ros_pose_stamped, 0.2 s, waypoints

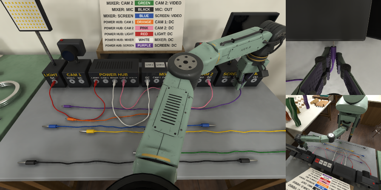R 735 -458 878, 5 -8 -100, 2 -100 9, 10. Base. Head 0 46. Camera 237 0 1321, 70 0 -72, 0 -100 0
pose: {position: {x: 0.7347, y: -0.4583, z: 0.8784}, orientation: {x: 0.999, y: 0.011, z: 0.026, w: 0.043}}
gripper: {position: 0.0105}
base: {forward: 0.0000, left: 0.0000, turn_left: 0.000}
head: {pan: -0.001, tilt: 0.801}

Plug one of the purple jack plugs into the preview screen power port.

pose: {position: {x: 0.7356, y: -0.4585, z: 0.8791}, orientation: {x: 0.999, y: 0.012, z: 0.027, w: 0.045}}
gripper: {position: 0.0000}
base: {forward: -0.0001, left: 0.0000, turn_left: 0.000}
head: {pan: -0.002, tilt: 0.799}
